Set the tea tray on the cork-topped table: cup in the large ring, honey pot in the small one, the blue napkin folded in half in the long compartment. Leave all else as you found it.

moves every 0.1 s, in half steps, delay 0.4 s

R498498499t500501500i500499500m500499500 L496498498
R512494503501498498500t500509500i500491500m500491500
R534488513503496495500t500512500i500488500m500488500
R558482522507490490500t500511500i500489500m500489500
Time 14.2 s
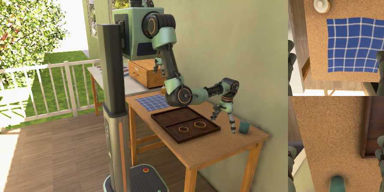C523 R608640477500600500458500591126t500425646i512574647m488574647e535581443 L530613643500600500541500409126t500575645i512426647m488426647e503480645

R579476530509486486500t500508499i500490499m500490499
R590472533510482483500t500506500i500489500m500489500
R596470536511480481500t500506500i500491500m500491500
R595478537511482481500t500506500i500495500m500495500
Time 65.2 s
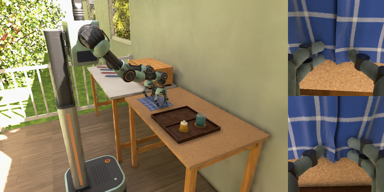C523 R530660588500600500590500544037t500472645i512527647m488526647e468581541 L508660634500600500410500457037t500528645i512474646m488473646e433581613

hold
hold
L496498498
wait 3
R502506501t500491500i500508500m500509500 L502508501t500509500i500491500m500491500
R504512502t500483500i500517500m500517500 L504514502t500517500i500482500m500482500
R504508502t500479500i500521500m500521500 L503510503t500520500i500479500m500479500
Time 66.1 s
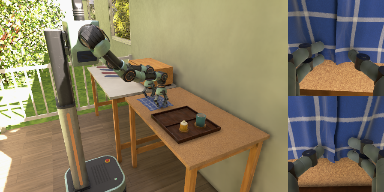C523 R530660588500600500590500544038t500472645i512527647m488526647e468581541 L508660634500600500410500457038t500528645i512473646m488473646e433581613

Li500485500
Ri500512500m500514500 Li500489500m500486500
Ri500505500m500511499 Li500492500m500489500
Rt500499500i500501500m500509499 Lm500490500
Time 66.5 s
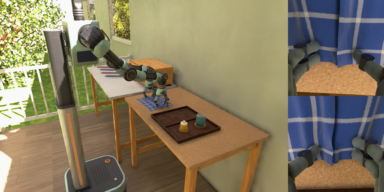C523 R531661588500600500590500544064t500457645i512540647m488538647e470579541 L509662634500600500410500457064t500543645i512460646m488462646e435579615

Rm500507499 Lm500491500
Rm500502500 Li500497500
Rm500497500 Li500498500m500493500
Li500499500
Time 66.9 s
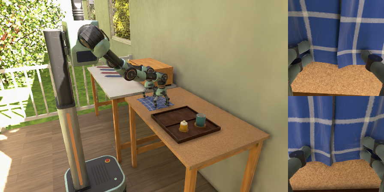C523 R531662588501600500590499544082t500450645i512549647m488549647e470579541 L509662634500600501410501457081t500549645i512450647m488453646e435579615

Rm500496500
Lm500495500
Li500501500
hold
L498498499
R499494497 L498494499i500502500
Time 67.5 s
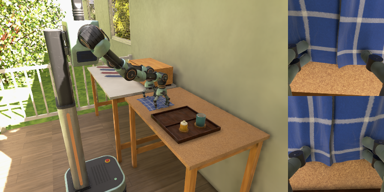C523 R531662588501600500590499544082t500450645i512549647m488549646e471579541 L509662634501600501410501457083t500550645i512449647m488450647e435579615

R497488497 L498488499m500497500
R498486499 L496486498m500501500
R496488500 L495488497m500504500
L496492498m500505500
R496496498
hold
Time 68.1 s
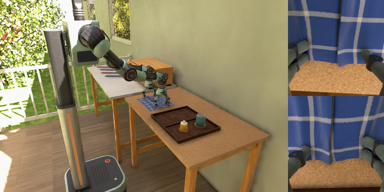C523 R531660588500600500590500544082t500450645i512549647m488549646e470579541 L509660634500600500410500457084t500550645i512450647m488446647e434579614

hold
R498510499t500491500i500509500m500509500 L496510498501500498500t500510500i500491500m500491500
R496518498t500484500i500515500m500515500 L496520498t500518500i500484500m500484500
R497512497i500514500m500514500 L496516500t500515500i500484500m500484500
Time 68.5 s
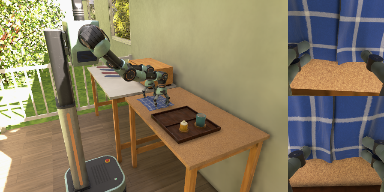C523 R531660588500600500590500544082t500450645i512549647m488549646e469580541 L509660634500600500410500457082t500550645i512451647m488451647e434579614

R499506497m500509500 Lt500509500m500487500
R501506498500500500500t500496500i500509499m500503500 Lt500509499
R499504497i500508499 Lt500510499m500499500
Rt500499499i500507498 Lt500509498
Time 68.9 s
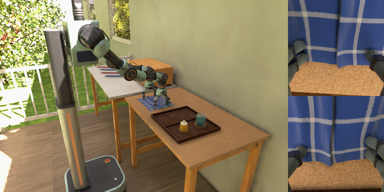C523 R531662588501600501590499544106t500437646i512558647m488561646e470579541 L509662634501600501410502457107t500562646i512437647m488438647e435579615

Ri500501499 Lt500508498
Rt500501500
Ri500498500 Lt500506498
Rt500502501i500498501 Lm500501500
